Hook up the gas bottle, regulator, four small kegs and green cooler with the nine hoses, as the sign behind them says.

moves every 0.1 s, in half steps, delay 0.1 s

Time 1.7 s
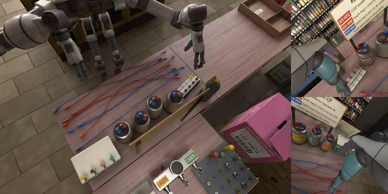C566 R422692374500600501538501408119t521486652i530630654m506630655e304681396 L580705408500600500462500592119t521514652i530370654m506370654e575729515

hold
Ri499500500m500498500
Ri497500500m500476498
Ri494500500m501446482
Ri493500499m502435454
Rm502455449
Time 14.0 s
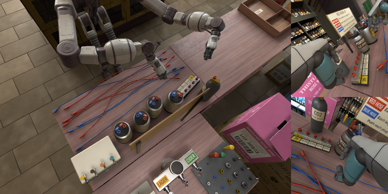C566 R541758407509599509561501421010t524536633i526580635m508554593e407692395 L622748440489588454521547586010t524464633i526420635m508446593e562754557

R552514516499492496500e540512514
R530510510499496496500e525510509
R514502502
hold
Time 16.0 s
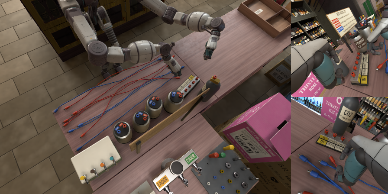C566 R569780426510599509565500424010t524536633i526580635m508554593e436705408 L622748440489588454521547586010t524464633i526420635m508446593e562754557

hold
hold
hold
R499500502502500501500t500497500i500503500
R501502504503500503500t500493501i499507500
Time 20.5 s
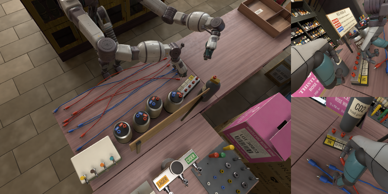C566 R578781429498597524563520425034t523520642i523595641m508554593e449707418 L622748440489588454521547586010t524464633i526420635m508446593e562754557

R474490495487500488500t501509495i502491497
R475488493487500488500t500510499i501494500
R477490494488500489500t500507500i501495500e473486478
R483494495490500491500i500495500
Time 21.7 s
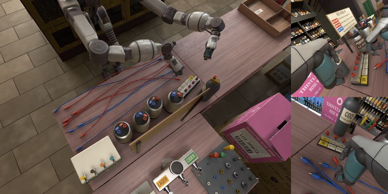C566 R571778427510599509565500424009t525537633i526579635m508554592e438704410 L622748440489588454521547586010t524464633i526420635m508446593e562754557

Ri500501501m500500501
Rt500497501i500503501
R503504503i500503500
R507510506501500502500
R514520510505498503500
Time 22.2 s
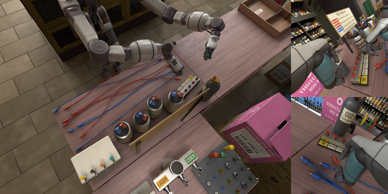C566 R571779427510599509565501424012t524535634i526582635m509554593e439704410 L622748440489588454521547586010t524464633i526420635m508446593e562754557

R519526513507498506500
R524536519509498506500
R529540524509498506500e536520528
R527542522509498506500
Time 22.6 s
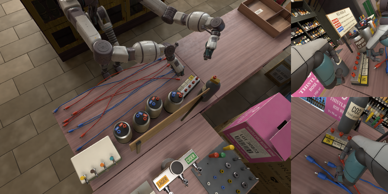C566 R575785431506599515565508425013t524535634i526582635m509554593e443708413 L622748440489588454521547586010t524464633i526420635m508446593e562754557

R522538518507498506500
R514534510
R508526508501500502500
R503518503
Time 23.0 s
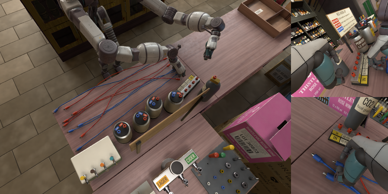C566 R579793434502598519566513426013t524535634i526582635m509554593e449713419 L622748440489588454521547586010t524464633i526420635m508446593e562754557

R501510502
R500506500
hold
hold
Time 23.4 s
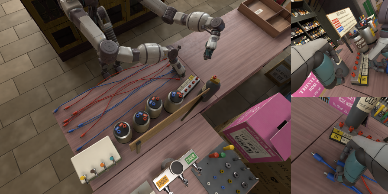C566 R580795435501598519566514426013t524535634i526582635m509554593e450714420 L622748440489588454521547586010t524464633i526420635m508446593e562754557

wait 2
R500502500
R500504500
R500506500
R500508500
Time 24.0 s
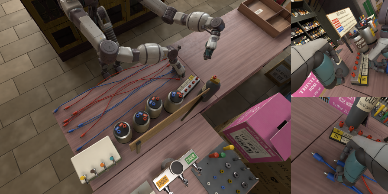C566 R580796435501598519566514426013t524535634i526582635m509554593e450714420 L622748440489588454521547586010t524464633i526420635m508446593e562754557

R500510500502498499500
R500512500
R500510500500500500500
R500500500
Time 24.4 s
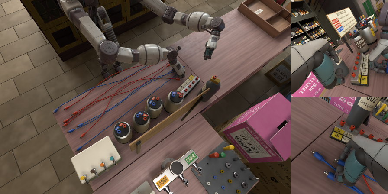C566 R580797435502598520566514427012t524535634i526582635m509554593e450716420 L622748440489588454521547586010t524464633i526420635m508446593e562754557

hold
Ri499500501
R500500500t500499499
hold
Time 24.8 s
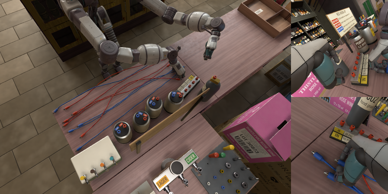C566 R580797435501598520566514426013t524535634i526582635m509554593e450716420 L622748440489588454521547586010t524464633i526420635m508446593e562754557

hold
hold
Rt500500501
hold
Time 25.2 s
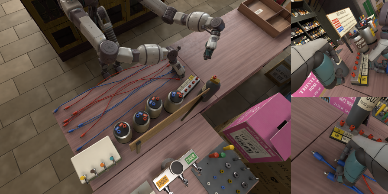C566 R580797435501598520566514426013t524534632i526582636m509554593e450716420 L622748440489588454521547586010t524464633i526420635m508446593e562754557

R497500497
R490500491i500500499
R483500485
R480500480
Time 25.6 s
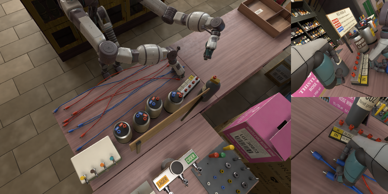C566 R578797434501598520566514426013t524534633i526582635m509554593e449716419 L622748440489588454521547586010t524464633i526420635m508446593e562754557

R478500480
R480502482
R487504488i500500501
R493504494
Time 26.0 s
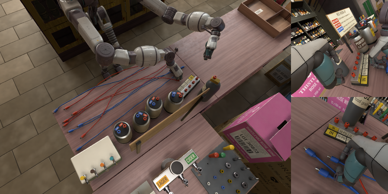C566 R574797430501598519566514426013t524534633i526582635m508554593e445716416 L622748440489588454521547585010t524464633i526420635m508446593e562754557

hold
hold
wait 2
Ri500501500
Rt500503500i500497500
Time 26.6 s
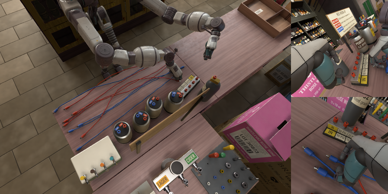C566 R574797429501598519566513426013t524534633i526582636m508554593e444716415 L622748440489588454521547586010t524464633i526420635m508446593e562754557

Rt500505500i501495500
R500504500i501495500
Ri501495500
Ri500495500
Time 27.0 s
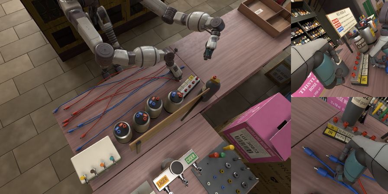C566 R574797429501598519566513426006t524539633i527577636m508554593e444716415 L622748440489588454521547586010t524464633i526420635m508446593e562754557

Rt500501500i500495500
Rt500503500i500495500
Rt500504500i501495500
Rt500505500i501494500
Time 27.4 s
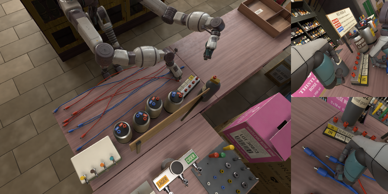C566 R574797429501598519566513426001t524541634i527571636m508554593e444716415 L622748440489588454521547586010t524464633i526420635m508446593e562754557

Rt500505500
Rt500504500i501495499
Rt500505499i500499499
Rt500503498i500496498m500500499
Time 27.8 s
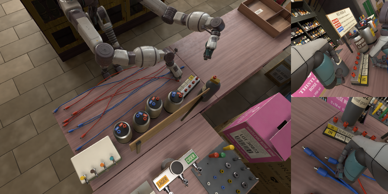C566 R574797429501598519566513426000t524545634i528566636m508554593e444716415 L622748440489588454521547586010t524464633i526420635m508446593e562754557

Rt501511494i502489493m500500497
Rt503517490i504482489m500499496
Rt503519489i504481488m500500496
R499504502502502501500m500500496
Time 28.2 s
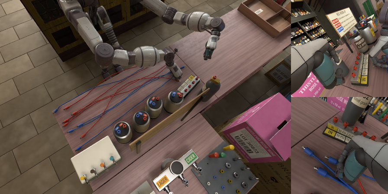C566 R574797429501598519566513426000t524546634i528565636m509554590e444716415 L622748440489588454521547586010t524464633i526420635m508446593e562754557

Rt503520489m500500496
R502504501i504481487m500500496
R502504501m500500496
Rm500500496
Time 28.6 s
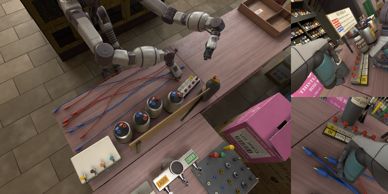C566 R574797429502598519566514426000t524546634i528565636m509554584e444716415 L622748440489588454521547586010t524464633i526420635m508446593e562754557

R499504502m500500496
R500504500t503519489i504482488m500501497
Rt502515491i503485490m500501498
Rt502517490i503483489m500502498
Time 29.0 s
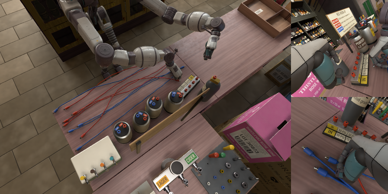C566 R574797429502598520566514426000t524546634i528565636m509555580e444716415 L622748440489588454521547586010t524464633i526420635m508446593e562754557

Rt503519489i504482488
R500500500t503520489i504481487
R502494501e504492501
R500484500t503519489i504482488e503482497
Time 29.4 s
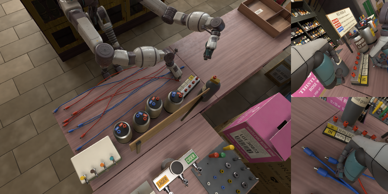C566 R574797429501598520566514426000t524546634i528565636m509556578e444716415 L622748440489588454521547586010t524464633i526420635m508446593e562754557

R500472500t502515492i503486491
R497462497t501511494i502489493m500500499
R495452495t501510495i502490494
R493448494
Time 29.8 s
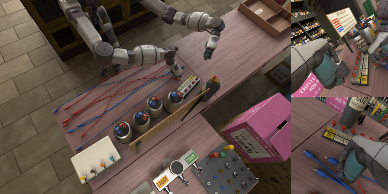C566 R573791429502598520566514426000t524546634i528565636m509556577e444713414 L622748440489588454521547586010t524464633i526420635m508446593e562754557

R493448494m500500501
R495456495e496472493
R497470497
R497482497
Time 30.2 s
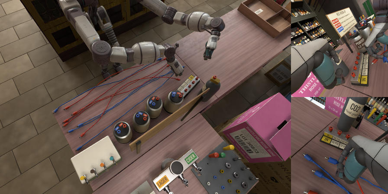C566 R572781428502598520566514426000t524546634i528565636m509556578e441708412 L622748440489588454521547586010t524464633i526420635m508446593e562754557

hold
hold
hold
hold
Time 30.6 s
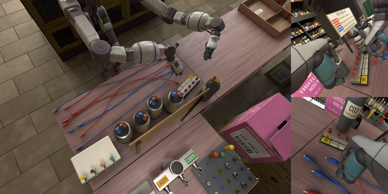C566 R572780428501598520566514426000t524546634i528565636m509556578e441706412 L622748440489588454521547586010t524464633i526420635m508446593e562754557

R495494495498498501500
R488484484491496502500
R477470469485490502500
R466458458479486503500e467456475
R455444443472484503500e458444470
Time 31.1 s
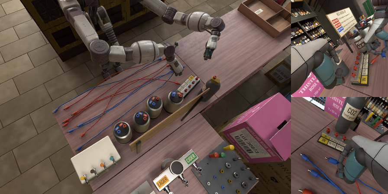C566 R568776423499599513569509428000t524546634i528565636m509556578e437701408 L622748440489588454521547585010t524464633i526420635m508446593e562754557

R448438437468482504500e448440468
R447436434468480504500e444442469
R445440434467478506500e445440473
R446440430467480506500e439446474
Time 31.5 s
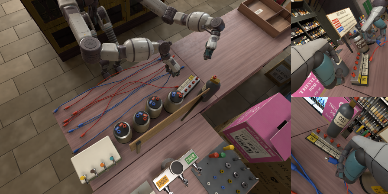C566 R559764411497600493577497436000t524546634i528565636m509556578e429692403 L622748440489588454521547586010t524464633i526420635m508446593e562754557

R446444430468480504500e436450475
R442452429468480504500i502489493e430458475
R443448427466480504500i502490494e431454480
R441452427466480504500e428462481
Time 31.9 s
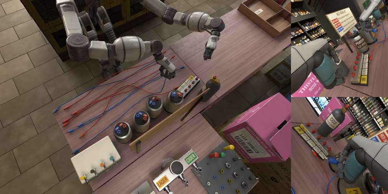C566 R547752396497595469586486451000t524546634i528565636m509556578e415681398 L622749440489588454521547586010t524464633i526420635m508446593e562754557

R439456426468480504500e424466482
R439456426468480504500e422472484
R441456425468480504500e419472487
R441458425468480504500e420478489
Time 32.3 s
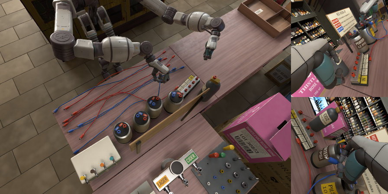C566 R535742379501584446592479468000t524546634i528566636m509556578e399674395 L622749440489588454521547586010t524464633i526420635m508446593e562754557

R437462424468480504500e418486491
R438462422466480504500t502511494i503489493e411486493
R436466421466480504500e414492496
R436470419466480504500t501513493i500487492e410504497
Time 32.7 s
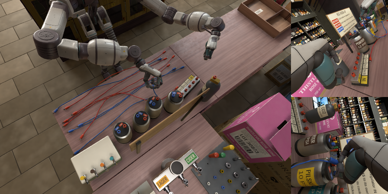C566 R522732362508569428596476488000t525546634i530565637m509556578e382670393 L622748440489588454521548585010t524464633i526420635m508446593e562754557

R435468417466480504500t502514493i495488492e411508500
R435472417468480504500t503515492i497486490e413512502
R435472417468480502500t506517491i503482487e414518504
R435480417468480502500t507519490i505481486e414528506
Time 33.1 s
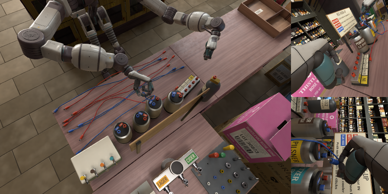C566 R509725345518551416597479508000t520547633i528565637m509556578e363671393 L622748440489588454521548585010t524464633i526420635m508446593e562754557

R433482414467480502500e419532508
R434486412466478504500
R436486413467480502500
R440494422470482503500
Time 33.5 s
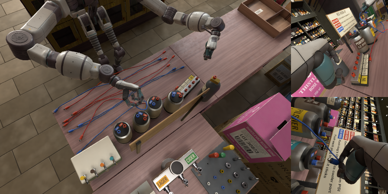C566 R493719325532528409595487529000t520547633i528565637m509556578e343680395 L622748440489588454521547585010t524464633i526420635m508446593e562754557

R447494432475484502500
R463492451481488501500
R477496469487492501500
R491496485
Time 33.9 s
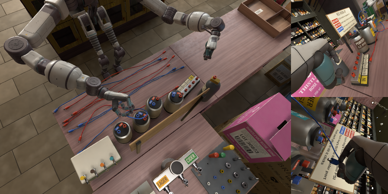C566 R484718313540515409592494539000t520547633i528565637m509556578e336690396 L622748440489588454521547586010t524464633i526420635m508446593e562754557

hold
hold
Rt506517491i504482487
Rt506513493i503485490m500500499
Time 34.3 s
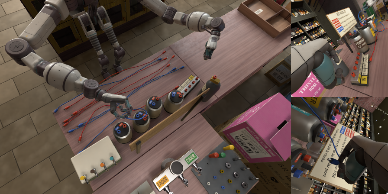C566 R483718311541513410591495541000t520547633i528565637m509556578e335693397 L622748440489588454521547586010t524464633i526420635m508446593e562754557

R498500499t505509496i502489493
R495502495i502490493
R491506485t505509496
R487510472499500498500m500500501
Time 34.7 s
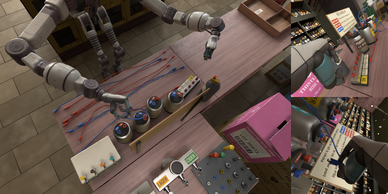C566 R482718310541513410591495541000t520547633i528565637m509556577e335694397 L622748440489588454521547586010t524464633i526420635m508446593e562754557

R480516460
R472522447501500496500i500489493
R471522445i500490493
R475526452t505510496i502489493
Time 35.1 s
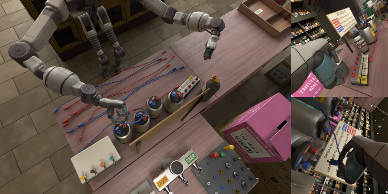C566 R479721303542512410591494541000t520547633i528565637m509556578e335702397 L622748440489588454521547586010t524464633i526420635m508446593e562754557

R482522466499502498500t505509496i502490493
R489518480
R494512490
hold
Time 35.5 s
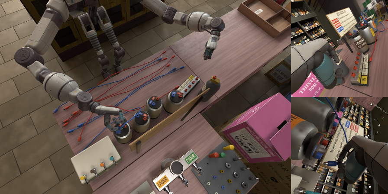C566 R474726295541512410591492541000t520547633i527565636m509556578e335712398 L622748440489588454521547586010t524464633i526420635m508446593e562754557

Ri502490494
hold
hold
hold
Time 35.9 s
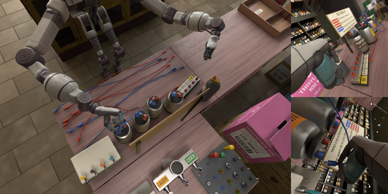C566 R474726295541511410591492540000t520547633i528565636m509556578e336713398 L622748440489588454521547586010t524464633i526420635m508446593e562754557

hold
hold
R499500502501500496500
R499500504503500495500
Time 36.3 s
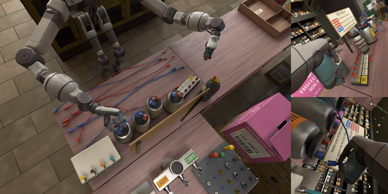C566 R474726295541511410591492540000t520547633i528565636m509556578e336713398 L622748440489588454521547586010t524464633i526420635m508446593e562754557

R500502506504500491500t505510496i502489493
R500498506505500487500
R500502508508498486500t506511495i503488492
R498498506506500485500
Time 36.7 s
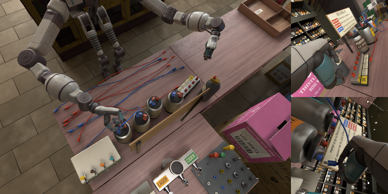C566 R474727296542512410590485540000t520547633i528565637m509556578e335718399 L622748440489588454521547586010t524464633i526420635m508446593e562754557

R497498505505500489500
R497500503504500493500t506513494i503486491
R499498502502500494500
Rt506514493i503485490
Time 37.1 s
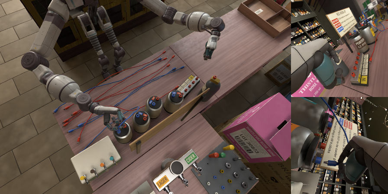C566 R473726297543512411589477540000t520547633i528565637m509556578e335725401 L622748440489588454521547586010t524464633i526420635m508446593e562754557

hold
Rt506515492i503484489
hold
R500498500
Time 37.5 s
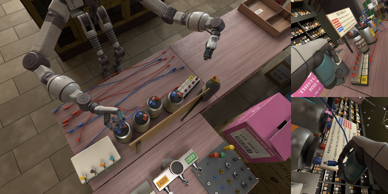C566 R474727297543512411588475540000t520547633i528565637m509556578e336727402 L622748440489588454521547586010t524464633i526420635m508446593e562754557

R500498500
R500498500
hold
hold
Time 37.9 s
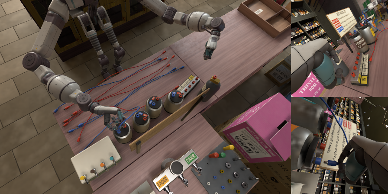C566 R474726297543512411588475540000t520547633i528565637m509556578e336727402 L622748440489588454521547586010t524464633i526420635m508446593e562754557

hold
R499500502
R499504502
R497508503
R498510501499502502500
R498512501
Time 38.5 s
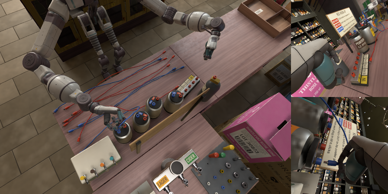C566 R473727298543512411588475540000t520547633i528565637m509556578e335728402 L622748440489588454521547586010t524464633i526420635m508446593e562754557

R498512499
R497512497
R497512495
R499512498
